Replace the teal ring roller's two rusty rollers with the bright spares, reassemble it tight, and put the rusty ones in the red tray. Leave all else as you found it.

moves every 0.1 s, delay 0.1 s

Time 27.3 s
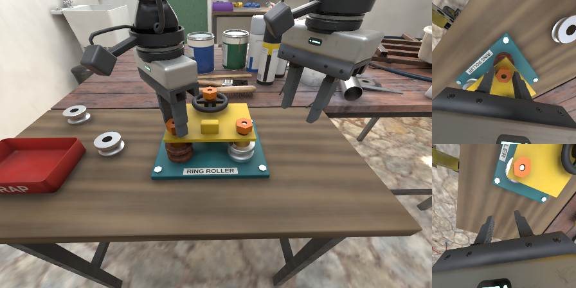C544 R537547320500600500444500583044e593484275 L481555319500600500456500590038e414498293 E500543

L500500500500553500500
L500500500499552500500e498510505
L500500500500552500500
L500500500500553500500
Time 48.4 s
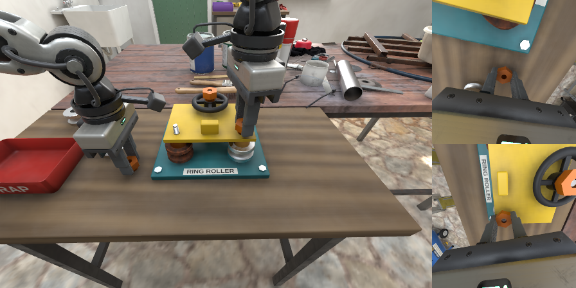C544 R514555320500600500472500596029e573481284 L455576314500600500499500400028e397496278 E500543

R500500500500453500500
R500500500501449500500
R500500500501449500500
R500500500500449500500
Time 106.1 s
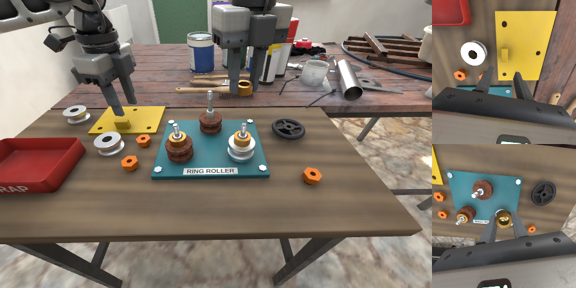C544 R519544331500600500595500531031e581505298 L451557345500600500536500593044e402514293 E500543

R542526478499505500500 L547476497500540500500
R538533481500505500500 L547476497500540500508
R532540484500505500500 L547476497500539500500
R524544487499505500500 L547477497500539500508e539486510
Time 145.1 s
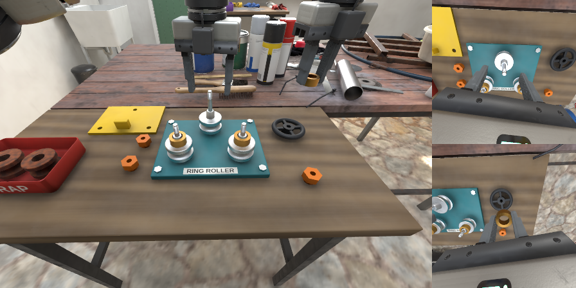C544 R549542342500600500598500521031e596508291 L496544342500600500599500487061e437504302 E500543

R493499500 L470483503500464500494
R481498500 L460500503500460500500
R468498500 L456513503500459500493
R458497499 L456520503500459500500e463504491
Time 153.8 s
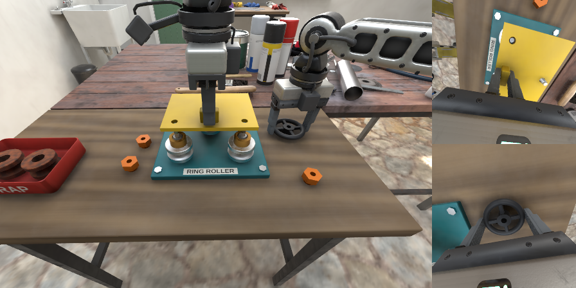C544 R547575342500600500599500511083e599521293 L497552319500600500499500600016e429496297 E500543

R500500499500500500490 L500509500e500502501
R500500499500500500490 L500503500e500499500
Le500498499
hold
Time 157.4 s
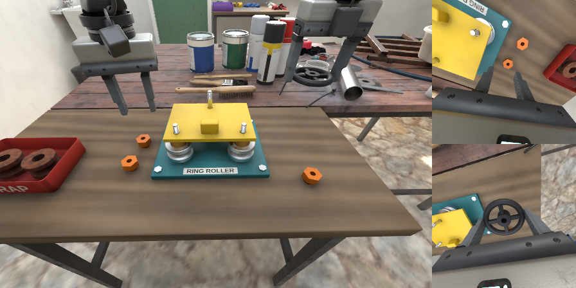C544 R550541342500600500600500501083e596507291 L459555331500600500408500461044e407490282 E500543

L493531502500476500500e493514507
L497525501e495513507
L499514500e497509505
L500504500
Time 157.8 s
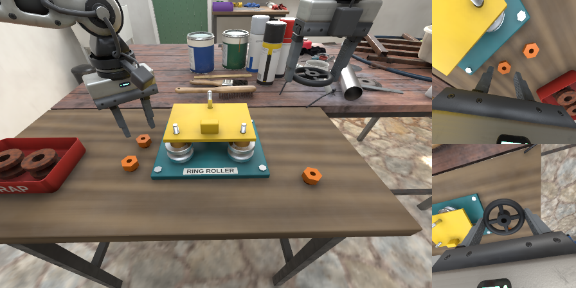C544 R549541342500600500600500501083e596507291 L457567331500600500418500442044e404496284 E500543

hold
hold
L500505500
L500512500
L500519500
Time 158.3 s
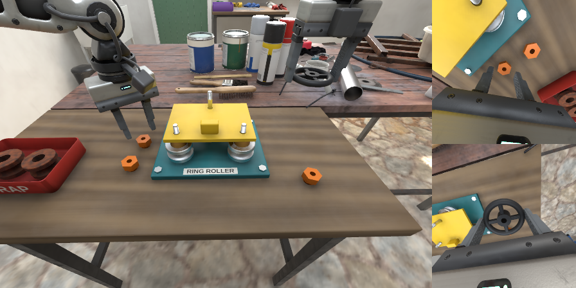C544 R550541342500600500600500501083e596507291 L457568331500600500418500443044e404497285 E500543

L500522500e498512506
L500515500e498510505
L500505500500500500460
L500500499500500500460
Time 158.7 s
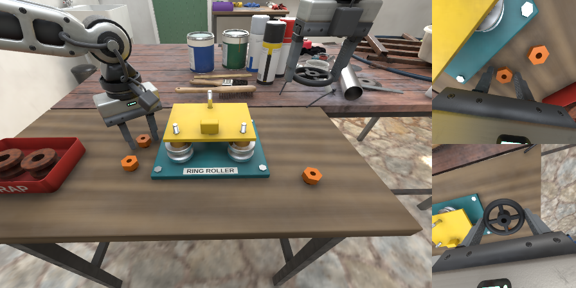C544 R550541342500600500600500501083e596507291 L457575331500600500418500443044e404500287 E500543

L500500499500500500464
hold
R498499500 L500499500
R490494500 L500492500
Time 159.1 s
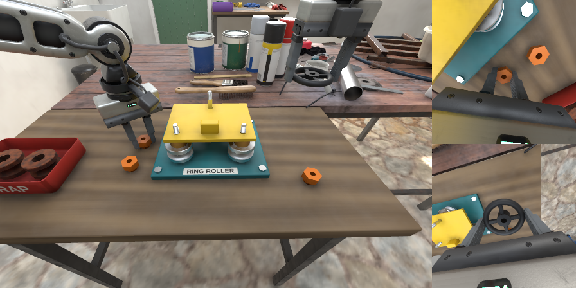C544 R549541342500600500600500501083e595507291 L457575331500600500418500443028e404500287 E500543

R479489500 L500483501500496500500
R466493499 L498470504500480500500
R456499499 L496460508500462500500
R452502499 L494454512500454500500
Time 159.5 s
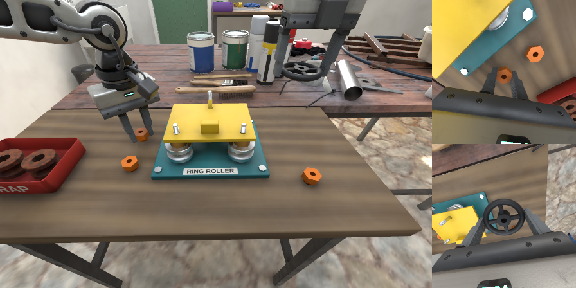C544 R538539342500600500600500501083e586504295 L456566333500600500432500426028e404495284 E500543

R452503499500500500500 L493454514500452500500e508486495
R452504499 L493455514500451500500e510487496
R452503499 L493457513500455500500
R453502499e461496506 L494464511500471500500
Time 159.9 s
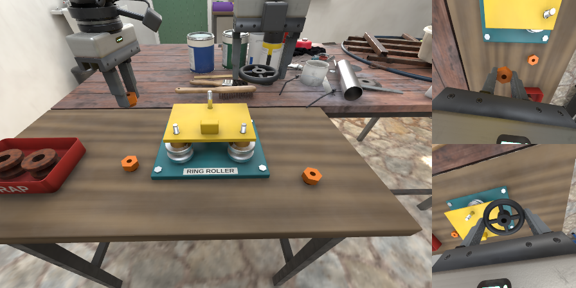C544 R517540342500600500600500501083e570503300 L453545338500600500499500400028e409488282 E500543

R455503500e461496504 L496475508500487500500
R464502500 L498487504
R475502499
R488501500
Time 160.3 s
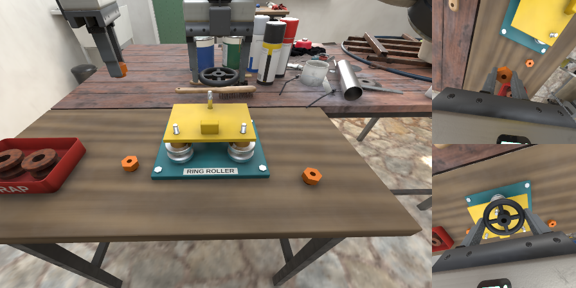C544 R499541342500600500600500501083e555503302 L452536341500600500518500402028e411486282 E500543

R497500500
hold
hold
R500503500
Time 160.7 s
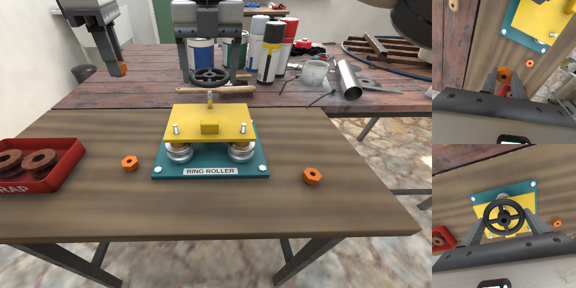C544 R497541342500600500600500501083e555503302 L452536341500600500518500402028e411486282 E500543

R500507500
R500510500
R500511500
R500513500
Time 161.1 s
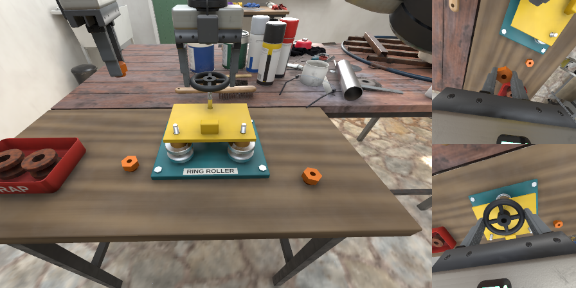C544 R497545342500600500600500501083e556504302 L452536341500600500518500402028e411486282 E500543

R500514500
R500515500
R500515500
R500514500
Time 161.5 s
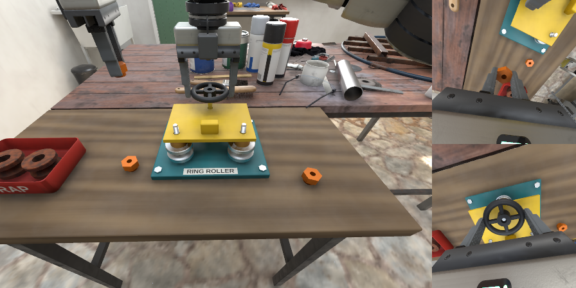C544 R497551342500600500600500501083e557507304 L452536341500600500518500402028e411486282 E500543

R500512500
R500507500
hold
hold
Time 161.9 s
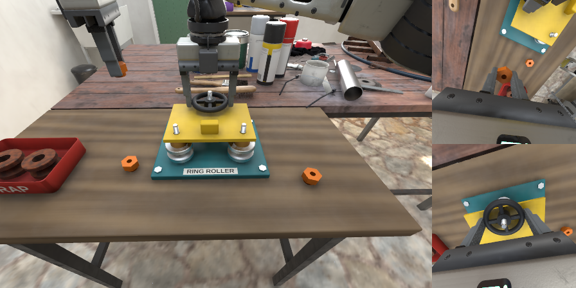C544 R497555342500600500600500501083e558509304 L452536341500600500518500402028e411486282 E500543

R500500500500500500515
hold
hold
hold
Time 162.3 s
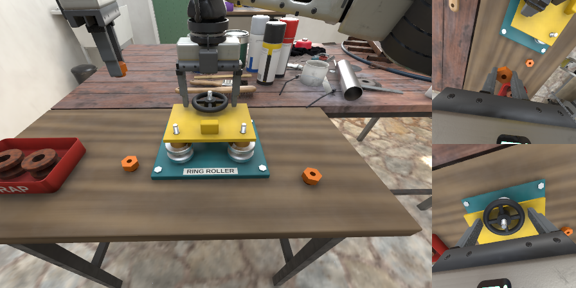C544 R497555342500600500600500501098e558509304 L452536341500600500518500402028e411486282 E500543

R500495500
R500486500
R500478500
R500475500
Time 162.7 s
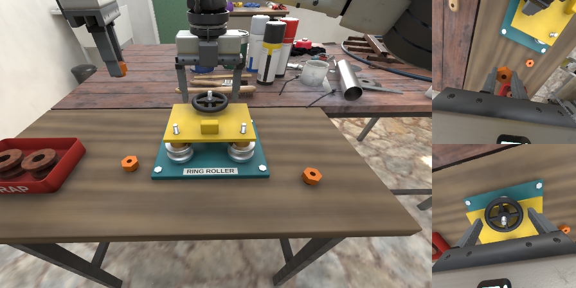C544 R497550342500600500600500501098e557507303 L452536341500600500518500402028e411486282 E500543

R507474494500499500491 L507500500
R520476485500497500500 L520500501
R532485478500496500490 L534500501
R539498472500496500500 L544500501
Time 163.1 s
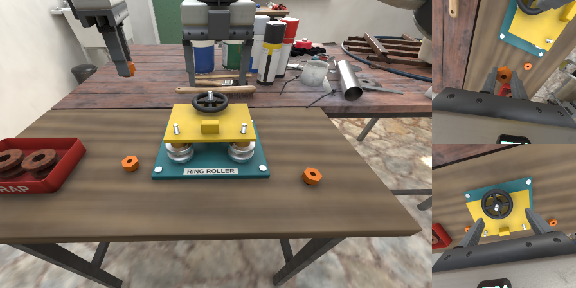C544 R505540336500600500600500505079e566502301 L460536341500600500518500402028e417485284 E500543

R542507470500496500491e552501487 L549500501
R543510469499495500500e551504484 L550500501
R543512469499495500490e549508482 L549500501
R543513469499496500500e547510479 L548499501
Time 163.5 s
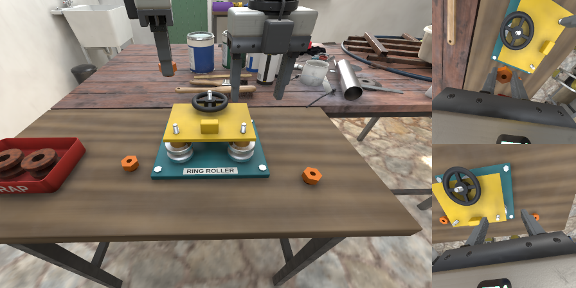C544 R523544323500600501599500512060e588504294 L482536342500600500518500402028e432485289 E500543

R542516469499496500491 L542500500
R540520471500495499500 L532500500
R536526474500495499493 L520500501
R531534477499496500500 L509500501
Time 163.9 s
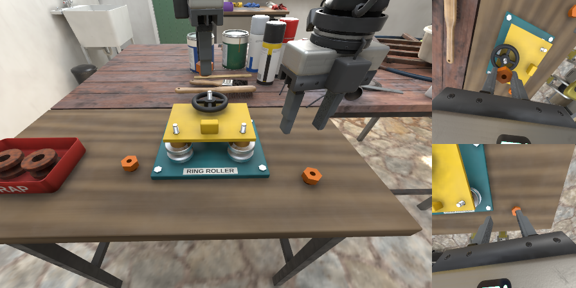C544 R541553310500600501598500519044e607511283 L496536342500600500518500402028e445486292 E500543

R522536483 L502500500
R512531491
R505521497
R501509499
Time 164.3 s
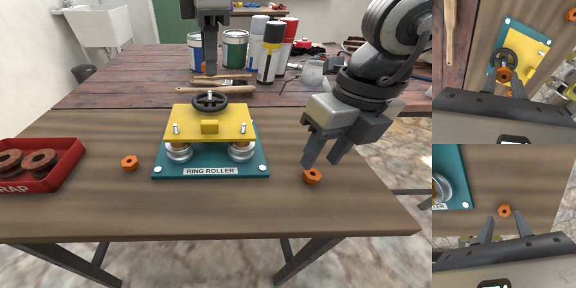C544 R547566305500600500598500520044e614519278 L497536342500600500518500402028e445486292 E500543

hold
hold
hold
L499514500
L499527500
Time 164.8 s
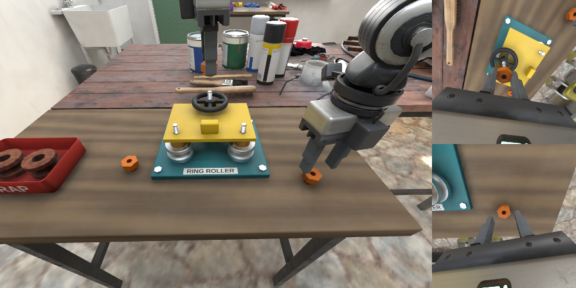C544 R547566305500600500598500520044e614519278 L497537342500600500518500402028e444487292 E500543

L499525500
L500516500
L500512500
L500511500
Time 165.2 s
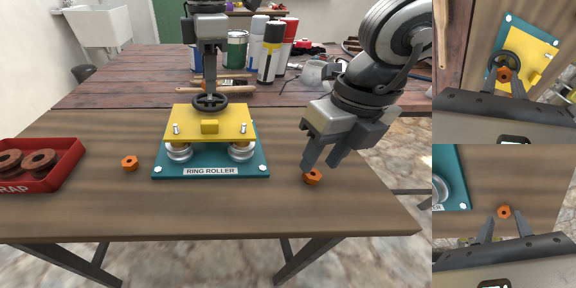C544 R547566305500600500598500520044e614519278 L497546342500600500518500402028e443489294 E500543

hold
L500502500
hold
hold
R500506500500499500500e500498499 L499500500500521500500
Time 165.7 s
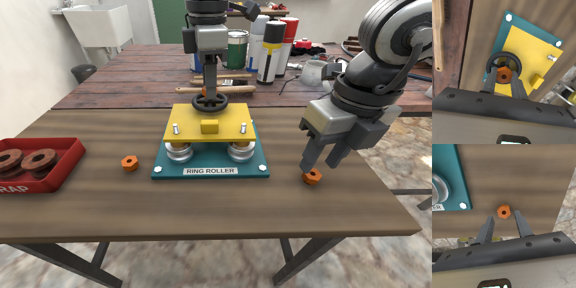C544 R547566305500600500598500520044e614519278 L497549342500600500518500402028e443489294 E500543

R500513501 L499500500500543500500
R500519501 L499500500500550500500
R500522500 L499500500500551500500
R500515499 L499500500500551500500
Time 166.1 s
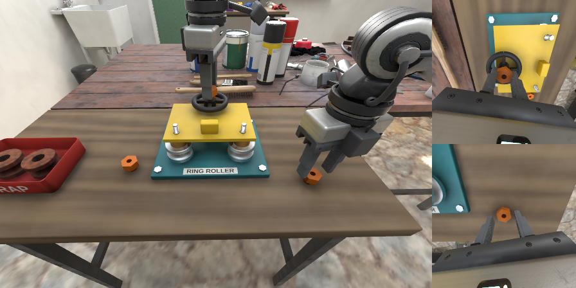C544 R547573305500600500598500521044e614521278 L497549342500600500459500409028e440493297 E500543

R500505500500500500460 L499500500500551500500
R500500500500500500460 L499500500500551500500e498506503
R500499500500500500468 L499500500500551500500
L499500500500551500500
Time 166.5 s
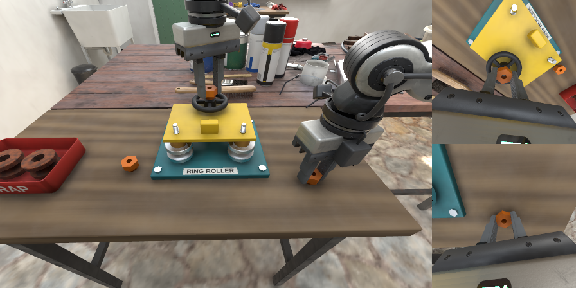C544 R547575305500600500598500521029e614522278 L497548342500600500407500464028e439496299 E500543

R499500500 L499500500500551500500
L499500500500551500500
L499500500500551500500
L499500500500551500500
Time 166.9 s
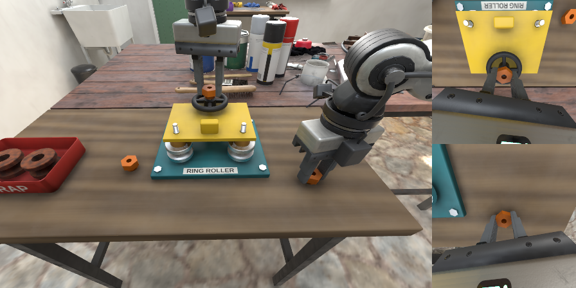C544 R547575305500600500598500521029e614522278 L497548342500600500408500540028e438500301 E500543

R500498500 L499500500500551500500
R500492500 L499500500500551500500
R500484501500498500500 L499500500500551500500e498504502
R499473506500492500500 L499500500500551500500
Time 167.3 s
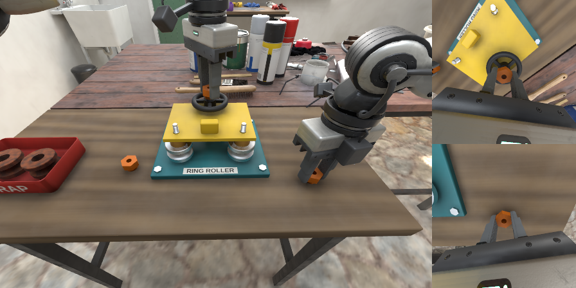C544 R547573305500600500598500522029e614520278 L497549342500600500463500593028e437503302 E500543

R498465512500486500500 L499500500500551500500
R497462516500483499500 L499500500500551500500
R496462519500482499500 L499500500500551500500
R496463521500482500500e486484509 L499500500500551500500
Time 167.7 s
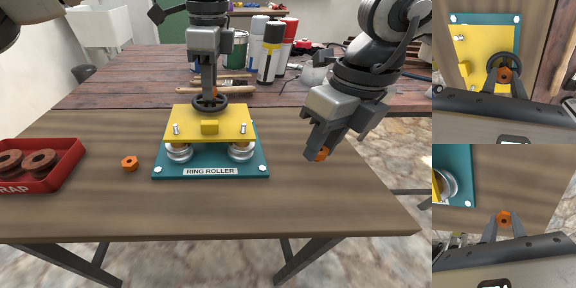C544 R546558311500600500591500542029e610515281 L497549342500600500539500592028e437507303 E500543

R496465520500483500500 L499500500500551500500
R497471517500489500500 L499500500500551500500
R497478513501495500500 L499500500500551500500e499502501
R498487507501498500500 L499500500500552500500
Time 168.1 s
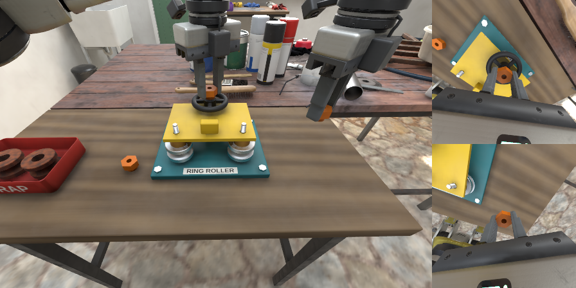C544 R545544319500600499580500560029e604509285 L497549342500600500592500538028e437508304 E500543

L499500500500552500500
L499500500500551500500
L499500500500547500500
L499500500500529500500
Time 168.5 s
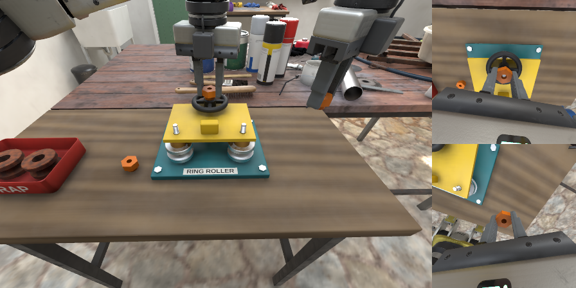C544 R545542320500600500579500561029e604509285 L497549342500600500593500463028e437511305 E500543

L499500500500510500500
hold
hold
L499500500500500500510
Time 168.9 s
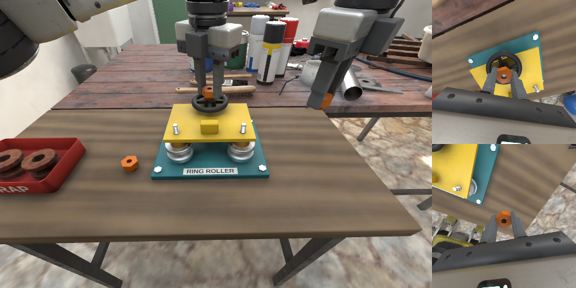C544 R545542320500600500579500561029e604509285 L497549342500600500585500447028e437511305 E500543

hold
hold
hold
L501500500500488500500
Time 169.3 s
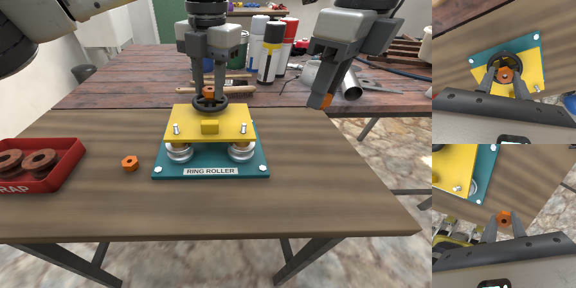C544 R545542320500600500579500561029e604509285 L497549342500600500585500447038e437511305 E500543

L501500500500466500500
L500500500500452500500
L500500500500448500500
L500500500500447500500e500492497
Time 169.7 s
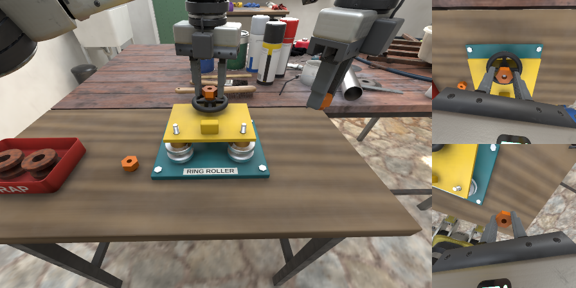C544 R545542320500600500579500561029e604509285 L497549342500600500600500497038e437510305 E500543

L500500500500447500500
L500500500500447500500
L500500500500447499500
L501500500500447499500
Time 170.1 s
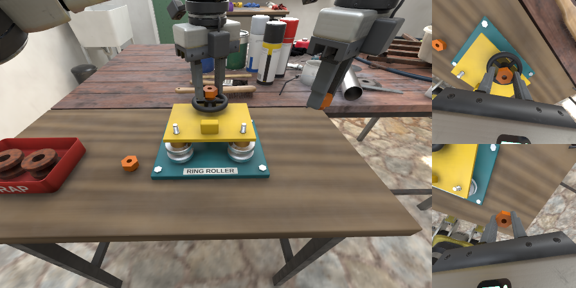C544 R545542320500600500579500561029e604509285 L497549342500600500571500571038e437507303 E500543

L500500500500447500500
L500500500500448500500
L500500499500448500500e501491496
L500500500500447500500
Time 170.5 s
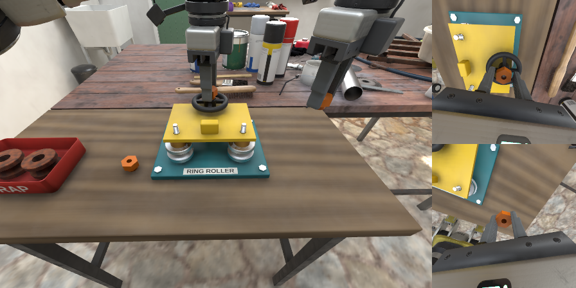C544 R545542320500600500579500561029e604509285 L497549342500600500499500600038e437504302 E500543

L500499500500447500500
L500500500500447500500
L500500500500447500500
L500500500500447500500
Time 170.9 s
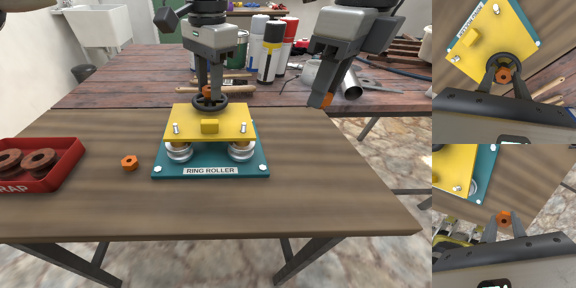C544 R545541320500600500579500561029e604509285 L497549342500600500427500568038e438501301 E500543

L500500500500447500500
L500500500500448500500e503489495
L500500500500448500500
L500499500500447500500
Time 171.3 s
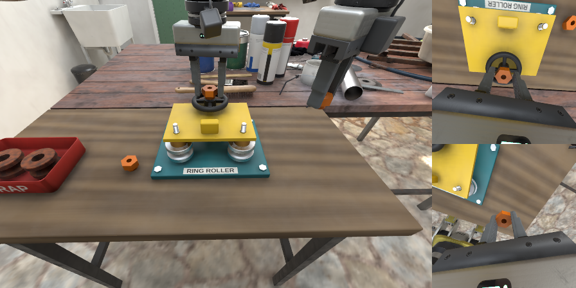C544 R545541320500600500579500561029e604509285 L497549342500600500400500494038e439497299 E500543

L500500500500447500500
L500500500500447500500
L500500500500447500500
L500500500500447500500
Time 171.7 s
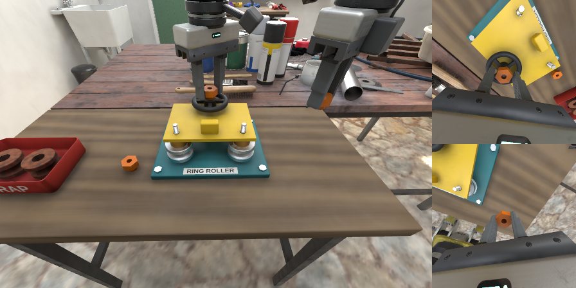C544 R545541320500600500579500561029e604509285 L497549342500600500435500424038e440494297 E500543

L500500500500448500500
L500500500500460500500
L500500500500481500500
L500500500500495500500
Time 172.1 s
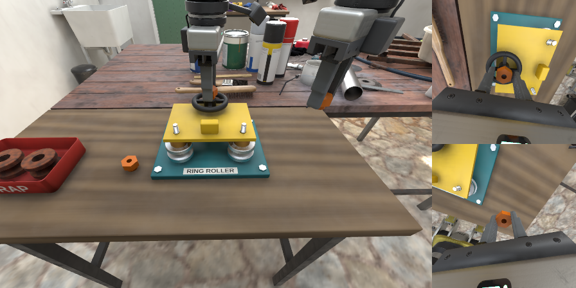C544 R545541320500600500579500561029e604509285 L497549342500600500495500400038e441491295 E500543

hold
L500500500500500500461
hold
hold
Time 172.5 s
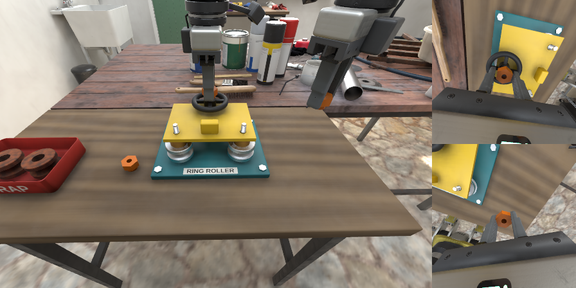C544 R545541320500600500579500561029e604509285 L497549342500600500497500400028e441491295 E500543

hold
L500500500500512500500e500500500
L500500500500533500500
L500500500500546500500
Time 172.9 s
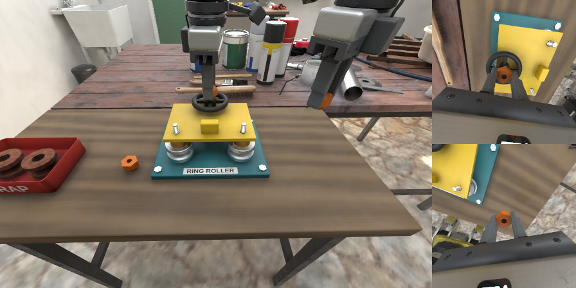C544 R545541320500600500579500561029e604509285 L497549342500600500474500403028e441492296 E500543

L500500500500550500500
L500500500500551500500
L500500500500551500500
L500500499500551500500
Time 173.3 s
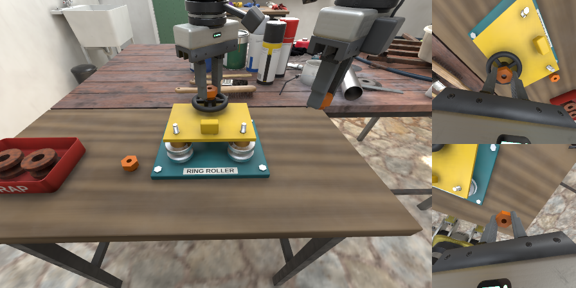C544 R545541320500600500579500561029e604509285 L497549342500600500414500449028e439496298 E500543

L500500499500551500500
L499500499500551500500e499504503
L499500499500551500500
R500500500 L499500499500550501500
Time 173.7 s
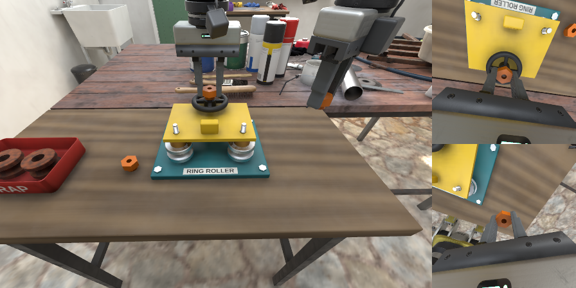C544 R545541320500600500579500561029e604509285 L497549342500600500403500524028e438499300 E500543

L499500499500550500500
L499500499500551500500
L499500499500551500500
L499500500500551500500
